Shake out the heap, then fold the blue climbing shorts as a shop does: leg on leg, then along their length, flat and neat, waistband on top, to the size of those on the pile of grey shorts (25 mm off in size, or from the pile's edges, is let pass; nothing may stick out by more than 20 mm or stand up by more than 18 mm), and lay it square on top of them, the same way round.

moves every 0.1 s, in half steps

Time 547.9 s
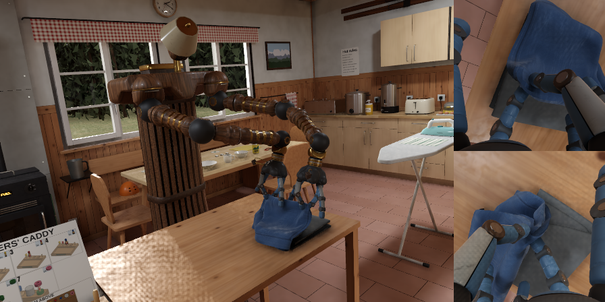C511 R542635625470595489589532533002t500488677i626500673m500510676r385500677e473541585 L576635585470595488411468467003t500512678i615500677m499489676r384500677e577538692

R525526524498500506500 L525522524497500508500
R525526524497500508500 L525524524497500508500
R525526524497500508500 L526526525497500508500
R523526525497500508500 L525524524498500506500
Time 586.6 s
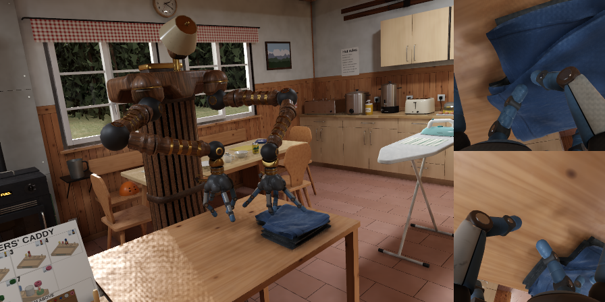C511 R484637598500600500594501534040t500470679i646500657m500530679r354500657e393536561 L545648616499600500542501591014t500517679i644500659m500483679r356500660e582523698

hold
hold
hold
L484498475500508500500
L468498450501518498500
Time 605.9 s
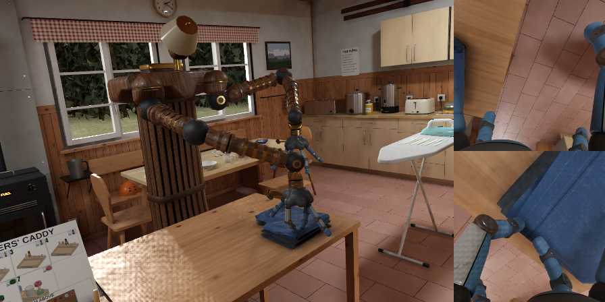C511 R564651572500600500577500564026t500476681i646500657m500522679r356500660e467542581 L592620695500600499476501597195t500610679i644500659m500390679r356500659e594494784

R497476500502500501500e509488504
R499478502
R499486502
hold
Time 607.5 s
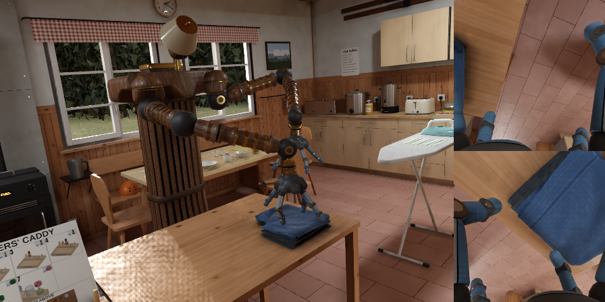C511 R559636570504600502574495567120t500430679i646500657m500569679r356500660e457531573 L592620695500600499476501597195t500610679i644500659m500390679r356500659e594493784

R482484497t500482500m500520500
R484484495500498497500t500482499m500519499
R485488496500496497500t500482499m500519499
R482492497t500484500m500518500
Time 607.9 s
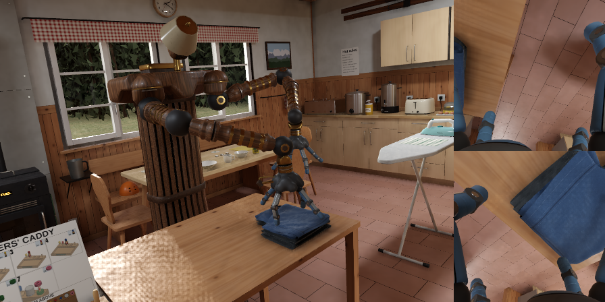C511 R556633569506600502572494569166t500407679i646500657m500592679r356500660e453530571 L592620695500600499476501597195t500610679i644500659m500390679r356500659e594494784

R482492494501498498500t500482500m500519500
R481494495502496497500t500488501m500514500
R479496494502496494500t500492500
R478496493503496492500t500495500
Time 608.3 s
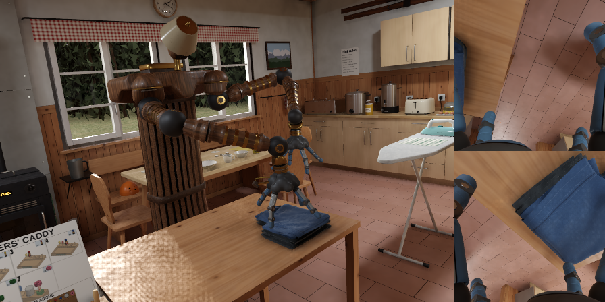C511 R553632567509600504570491570195t500392679i646500657m500609679r356500660e447530568 L592620695500600499476501597195t500610679i644500659m500390679r356500659e594494784

R478496496503494492500t500498499
R475496496502494494500
R472498497502494494500t500501500
R472498497502494494500e472504491
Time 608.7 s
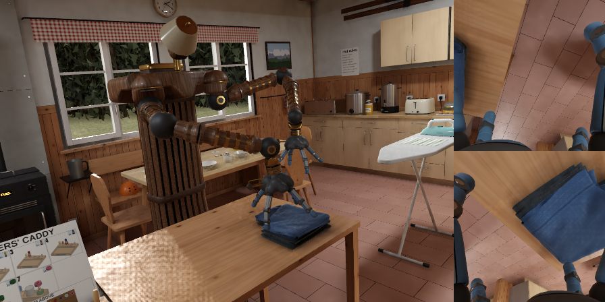C511 R548632567513599506566487574195t500390679i646500657m500610679r356500660e439530565 L592620695500600499476501597195t500610679i644500659m500390679r356500659e594494784

R471498495502494494500e472500491
R471496495502494494500
R471496495502494494500
R469496494502496494500
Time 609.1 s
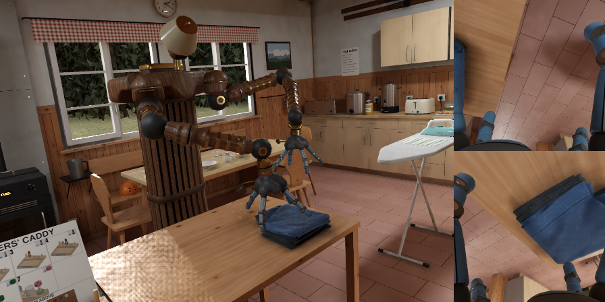C511 R542631566518598508562483576195t500390679i646500657m500610679r356500660e431530563 L592620694500600499476501597195t500610679i644500659m500390679r356500659e594494784

R468498496502496494500
R468498496502494494500
R467498497502494494500
R467498497502494494500
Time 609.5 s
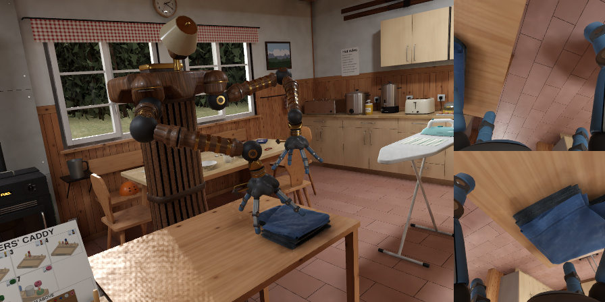C511 R535631565522597510558479579195t500390679i646500657m500610679r356500660e421531561 L592620694500600499476501597195t500610679i644500659m500390679r356500659e594494784

R467498497502494494500e465504496
R467498497502494494500
R468498496502494494500
R467498497502494494500
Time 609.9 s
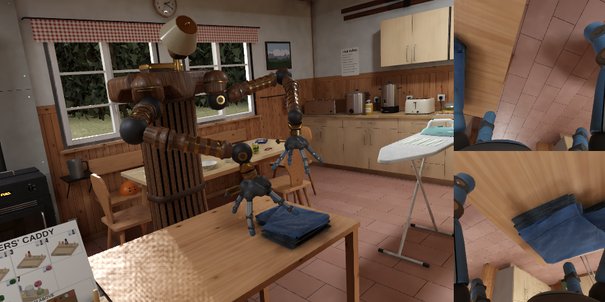C511 R529631564526596512553475581195t500390679i646500657m500610679r356500660e412532560 L592620694500600499476501597195t500610679i644500659m500390679r356500659e594494784

R467498497502496494500
R468498498502496494500
R470498497502494494500
R471498498504494495500
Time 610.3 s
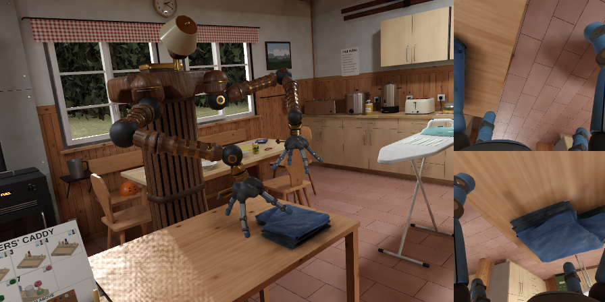C511 R522631563530594515549472583195t500390679i646500657m500610679r356500660e402534560 L592620694500600499476501597195t500610679i644500659m500390679r356500659e594494784

R471498498504494495500e473510502
R471498498502494494500e470508503
R471498498502494494500e470506503
R474500501502494494500e472512504
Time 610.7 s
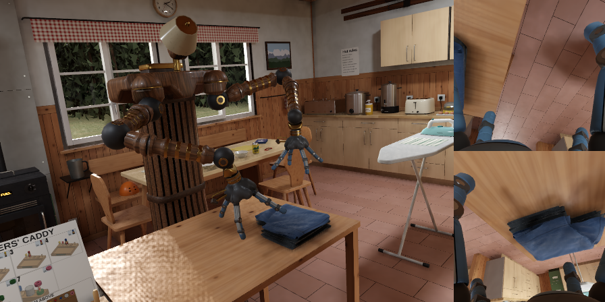C511 R516631563533593518543468584195t500390679i646500657m500610679r356500660e394535560 L592620694500600500476500597195t500610679i644500659m500390679r356500659e594494784

R476500499502496494500
R476498499502496494500
R477498500499496494500
R477502500499496494500
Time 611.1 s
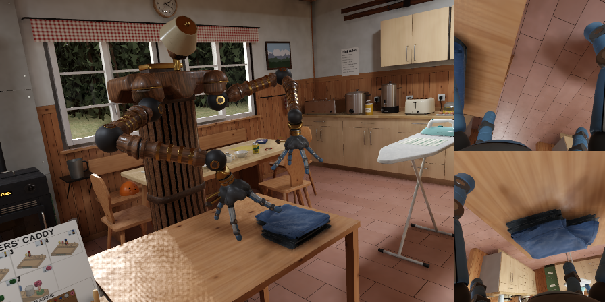C511 R512631562536591519539466586195t500390679i646500657m500610679r356500660e387537562 L592620694500600500476500597195t500610679i644500659m500390679r356500659e594494784

R477502500501496496500
R478502499501496496500
R480502500502496494500
R479504501502496494500
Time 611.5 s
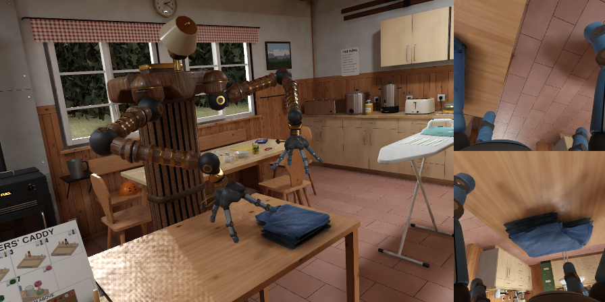C511 R507632562540589521535464586195t500390679i646500657m500610679r356500660e380540563 L592620694500600500476500597195t500610679i644500659m500390679r356500659e594494784

R479504501499496494500
R479506501499496494500
R478506499501496496500e482508507
R480506500501496496500
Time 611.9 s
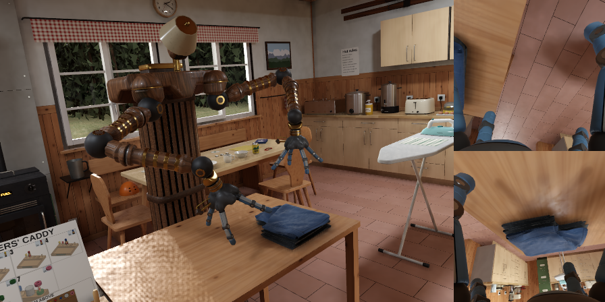C511 R503633562542588523531463587195t500390679i646500657m500610679r356500660e375543565 L592620694500600500476500597195t500610679i644500659m500390679r356500659e594494784

R480506500499496494500
R482506501500496493500
R482506501
R482508501501498496500
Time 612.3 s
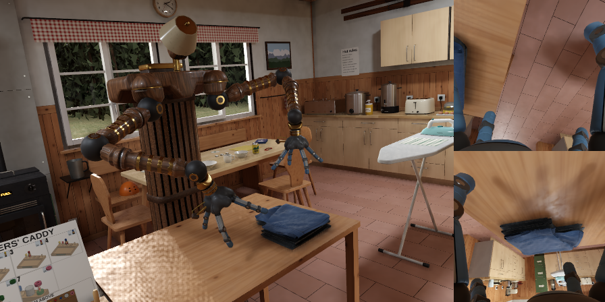C511 R499635562545586524527461588195t500390679i646500657m500610679r356500660e369546567 L592620694500600500476500597195t500610679i644500659m500390679r356500659e594494784

R482508501501496496500
R482510501499496494500
R483510502499496494500
R482508501502496494500
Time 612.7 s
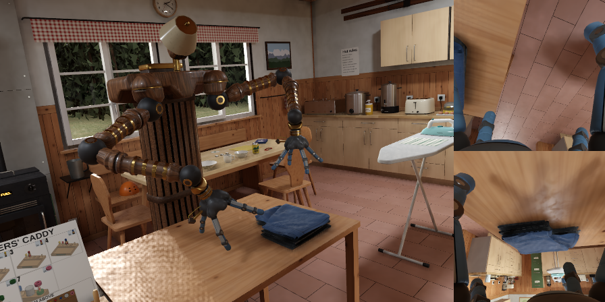C511 R496637562548584525523460589195t500390679i646500657m500610679r356500660e365549570 L592620694500600500476500597195t500610679i644500659m500390679r356500659e594494784

R482508501502496494500
R483510502501496496500
R483510502499496494500
R483510502499496494500
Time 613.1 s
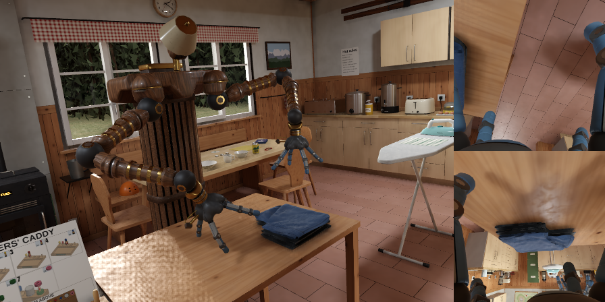C511 R492640562551582528518459589195t500390679i646500657m500610679r356500660e361554573 L592620694500600500476500597195t500610679i644500659m500390679r356500659e594494784

R486510502501496496500
R492506501e499504502
hold
hold
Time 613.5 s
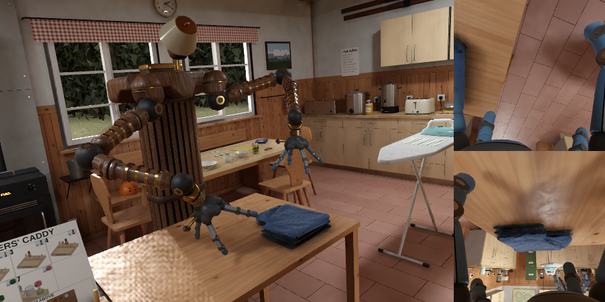C511 R491641562552581529516458589195t500390679i646500657m500610679r356500660e359555575 L592620694500600500476500597195t500610679i644500659m500390679r356500659e594494784

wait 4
R499500504
hold
hold
hold
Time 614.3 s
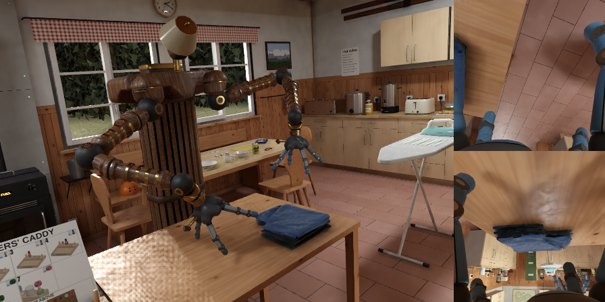C511 R491641562552581529516458589195t500390679i646500657m500610679r356500660e359555575 L592620694500600500476500597195t500610679i644500659m500390679r356500659e594494784

L499500489500498500500t500493500m500506500r498500498
L499500474500496500500t500488500m500511500
L502502468500494500500t500488500m500512500
R500498500 L502502468500494500500t500491500m500511500
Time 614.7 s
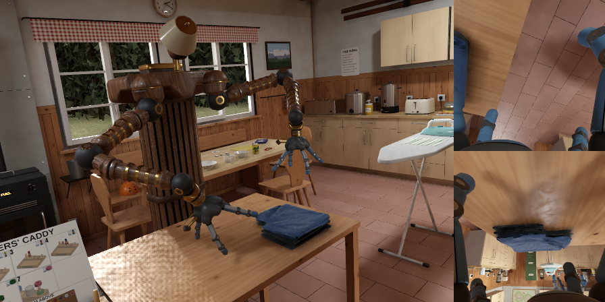C511 R491641562552581529516458589195t500390679i646500657m500610679r356500660e359555574 L592620690500600500474500596179t500599679i644500659m500400679r357500660e595495779

L499502472500496500500t500494500m500511500
L499502472500496500500t500495500m500511500
L501502473500494500500t500495500m500511500
L500502470t500493500m500511500e506506462
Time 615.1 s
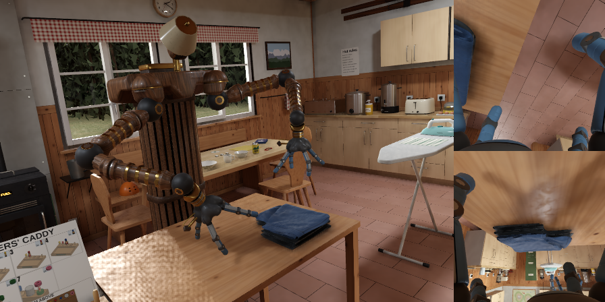C511 R491641562552581529516458589195t500390679i646500657m500610679r356500660e359555574 L592621683500600500470500595159t500592679i644500659m500413679r357500660e597498773

L502502471498496499500t500492500m500511500
L502502471500494500500t500492500m500511500
L502502471500494500500t500492500m500512500
L499502472500496500500t500492500m500512500
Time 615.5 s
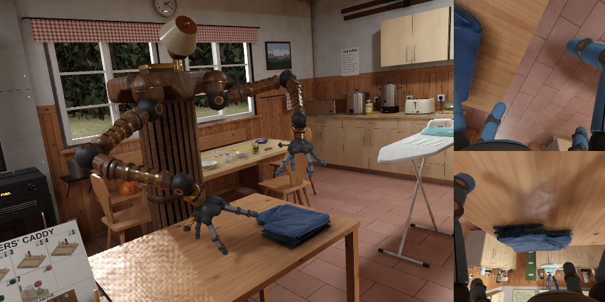C511 R491641562552581529516458589195t500390679i646500657m500610679r356500660e359555574 L593621676500600500466500594136t500582679i644500659m500426679r357500660e598499767

L501504473498496499500t500492500m500512500
L501504473498496499500t500492500m500512500
L501502473500496500500t500492500m500512500
L502502471500494500500t500491500m500512500
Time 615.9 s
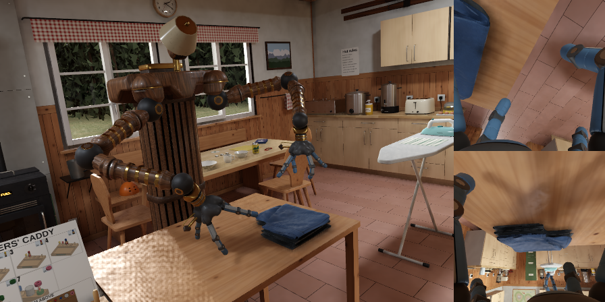C511 R491641562552581529516458589195t500390679i646500657m500610679r356500660e359555574 L593622669500600500463500593112t500572679i644500659m500440679r357500660e598502761

L502504471500494500500t500488500m500513500
L502504471t500488500m500513500e501508466
L501504473498496499500t500488500m500513500
L502504474498494499500t500488500m500513500
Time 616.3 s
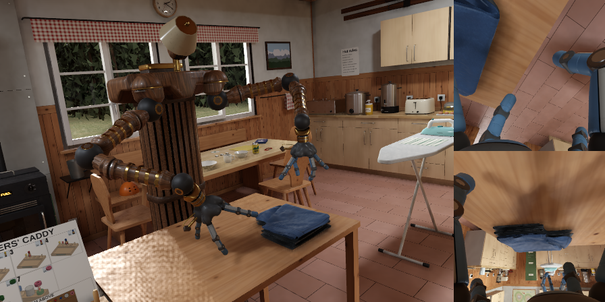C511 R491641562552581529516458589195t500390679i646500657m500610679r356500660e359555574 L594624662500600500460500591084t500558679i644500659m500455679r357500660e599503754

L501504473500494500500t500488500m500513500
L502504471500496500500t500488500m500513500
L502504474500496500500t500488500m500513500
L502504474498496499500t500488500m500514499
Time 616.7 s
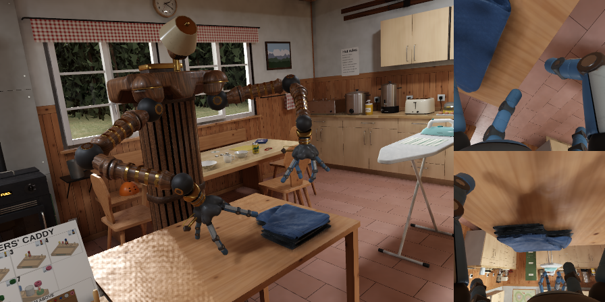C511 R491641562552581529516458589195t500390679i646500657m500610679r356500660e359555574 L594625656500600501456499590054t500543679i644500659m500469680r357500660e599506748

L502504474498496499500t500488500m500509499
L502504471500496500500t500487500m500507499e497508465
L503504470500496500500t500487500m500504500
L504504468498496499500t500487500
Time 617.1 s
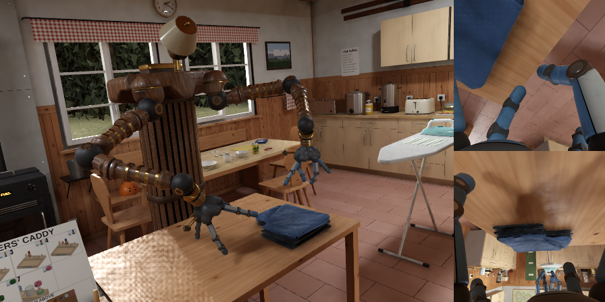C511 R491641562552581529516458589195t500390679i646500657m500610679r356500660e359555574 L595626649500600501453499588029t500528679i644500659m500479679r357500660e598508742

L503506470498496499500t500496498i501500499m500507497r498500498
L503506470500496500500t500488493i498500501m500520489r501500500
L504506468500494500500t500498499i502500498m500502499r497500497
L504506468t500490497i500500499m500509495r498500498
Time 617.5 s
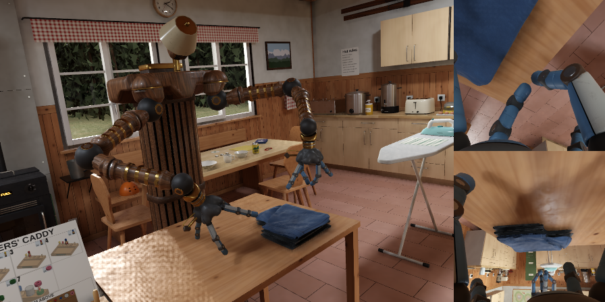C511 R491641562552581529516458589195t500390679i646500657m500610679r356500660e359555574 L596628641500600501450499587004t500516675i641500662m500492673r360500663e597512735

L504506468498496499500t500487494i499500501m500514491r500500499
L504506468498496499500t500484491i495500504m500520486r505500504
L503506470498496499500t500506504i506500494m500490506r494500494e490512460
L503508470500496500500t500509505i505500495m500485508r494500495
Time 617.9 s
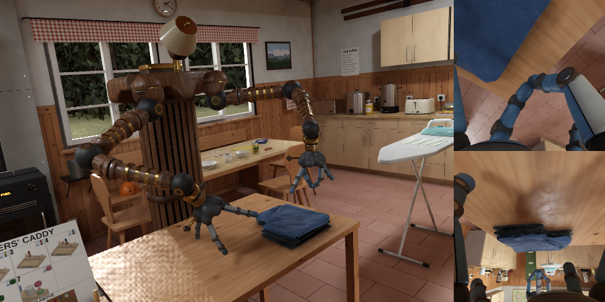C511 R491641562552581529516458589195t500390679i646500657m500610679r356500660e359555574 L597630633500600500447499585000t500511674i638500665m500495671r365500667e596514728

L504506468500496500500t500508505i508500493r492500493
L504506468498496499500r495500496
L505508471498496499500r496500497
L503508472498496499500r495500496
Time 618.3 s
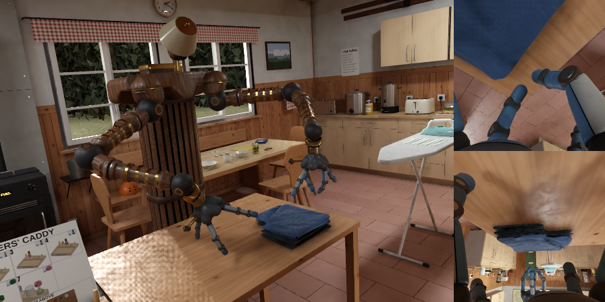C511 R491641562552581529516458589195t500390679i646500657m500610679r356500660e359555574 L598631626500600501445499583017t500519679i646500658m500482679r360500663e594518721

L504508475498496499500r495500495
L504508475500496500500r496500496
L504508475500496500500r497500497
L504508478498496499500r497500497e487516467
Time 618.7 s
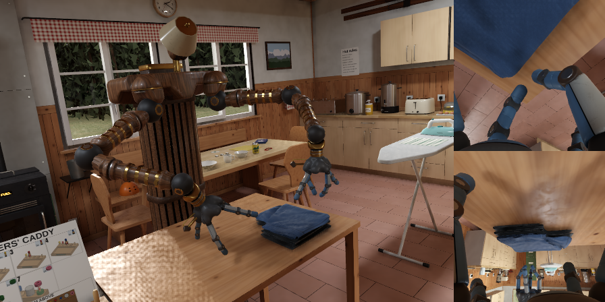C511 R491641562552581529516458589195t500390679i646500657m500610679r356500660e359555574 L599634619499600501442499582018t500519679i646500657m500481679r358500661e592521715

L503508482498496499500r497500497e488512473
L503508482498496499500e487516470
L502510484500496500500r497500497
L503508487500496500500r497500497
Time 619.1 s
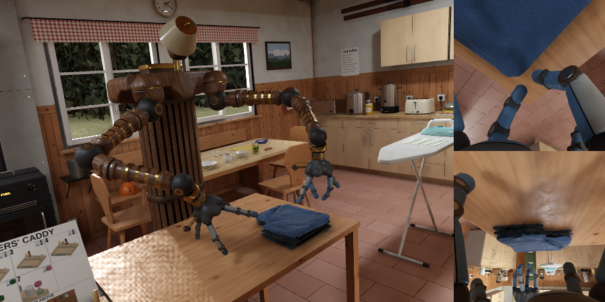C511 R491641562552581529516458589195t500390679i646500657m500610679r356500660e359555574 L600636615500600501440499580018t500519679i646500658m500481679r360500663e589524710

L502508491498496499500r497500497
L500508493498496499500r497500497
L502508494r497500497
L501508496500498500500
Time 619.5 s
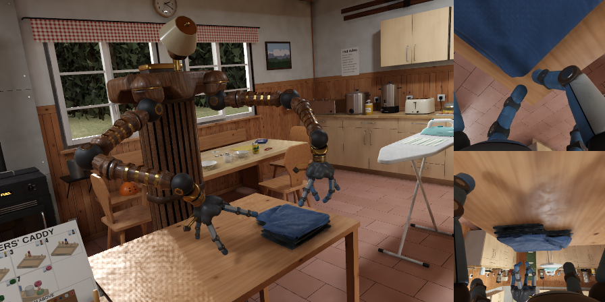C511 R491641562552581529516458589195t500390679i646500657m500610679r356500660e359555574 L600638612500600501438499578018t500519679i646500658m500481679r362500665e588526708

L502508497r495500496
L501510496
L500510497
L500510497r495500496
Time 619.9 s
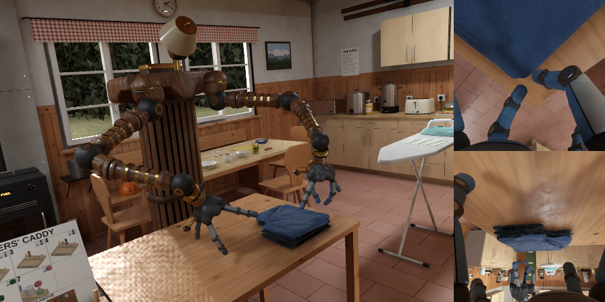C511 R491641562552581529516458589195t500390679i646500657m500610679r356500660e359555574 L601641611500600501437499578018t500519679i646500658m500481679r358500662e587528706

L501510498r496500496
L501510498
L501508498r496500496
L501510498498498499500r497500497
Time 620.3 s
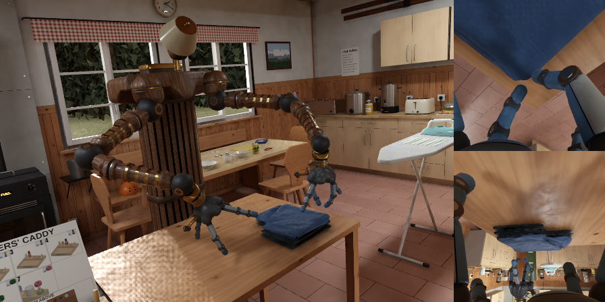C511 R491641562552581529516458589195t500390679i646500657m500610679r356500660e359555574 L601643610500600501437499578018t500519679i646500658m500481679r358500661e586530705

L500510500r497500497
L500510500
L500510500r497500497e489508484
L500512500r497500497
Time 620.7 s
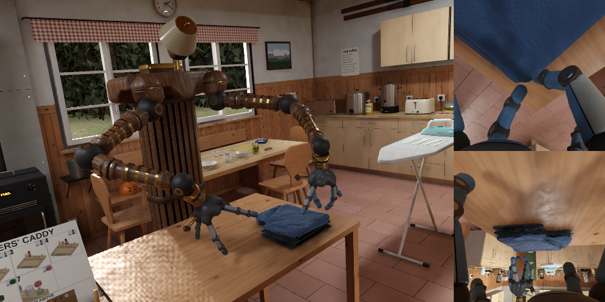C511 R491641562552581529516458589195t500390679i646500657m500610679r356500660e359555574 L601646609500600500436500577018t500519679i646500658m500481679r360500663e585532704

L500510500500500500500r497500497
L500510503r494500495
L500504503r493500494
hold
